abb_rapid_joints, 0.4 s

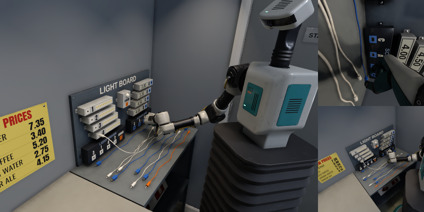R joints -11 35 86 -28 -69 33, 309 -608 49, -38 -66 -65, 85 -52 4, 10, tips 15 29 125, 15 65 126, 7 43 75, -10 40 66, -21 39 59. Torso joints 457. Base. Camera 594 624 701, -24 -90 -38, -97 23 6
MoveAbsJ [-10.7,35.1,85.9,-27.9,-69.0,33.3], vmax, fine, tool0;
g_MoveTo 10.3;
Set_thumb [14.8,28.7,124.8];
Set_index [15.4,64.8,125.8];
Set_middle [6.6,43.4,74.7];
Set_ring [-9.9,40.0,66.3];
Set_little [-20.7,39.1,59.4];
Set_torso [457.4];
Set_base [0.0,0.0,0.0];

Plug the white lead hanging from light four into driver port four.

MoveAbsJ [-10.4,34.8,83.8,-28.5,-67.3,34.2], vmax, fine, tool0;
g_MoveTo 10.2;
Set_thumb [15.0,28.7,124.8];
Set_middle [6.6,43.4,74.8];
Set_ring [-9.9,40.1,66.7];
Set_little [-20.4,39.1,59.4];
Set_base [0.2,-0.1,0.0];
